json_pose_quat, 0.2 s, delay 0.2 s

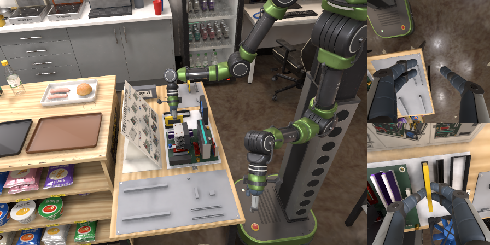R 572 -234 79, 1 -9 -100, -1 -100 9, 3, tips 0 -11 145, 12 10 147, -12 10 146. L 344 415 193, 0 0 -100, 24 97 0, 46, tips 0 32 145, 12 -31 146, -12 -31 147. Base. Camera 614 963 1068, -6 -75 -65, -99 11 -4
{"right": {"position": [0.572, -0.234, 0.079], "rotation": [0.047, 0.999, -0.004, 0.004], "gripper": 0.003, "thumb": [0.000, -0.011, 0.145], "index": [0.012, 0.010, 0.147], "middle": [-0.012, 0.010, 0.146]}, "left": {"position": [0.344, 0.415, 0.193], "rotation": [0.001, 0.122, 0.993, 0.000], "gripper": 0.046, "thumb": [0.000, 0.032, 0.145], "index": [0.012, -0.031, 0.146], "middle": [-0.012, -0.031, 0.147]}, "base": [0.000, 0.000, 0.000]}

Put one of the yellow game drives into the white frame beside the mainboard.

{"right": {"position": [0.572, -0.234, 0.071], "rotation": [0.047, 0.999, -0.003, 0.004], "gripper": 0.000, "thumb": [0.000, 0.004, 0.139], "index": [0.012, -0.005, 0.140], "middle": [-0.012, -0.003, 0.140]}, "left": {"thumb": [0.000, 0.031, 0.145], "index": [0.012, -0.031, 0.147], "middle": [-0.012, -0.030, 0.147]}}
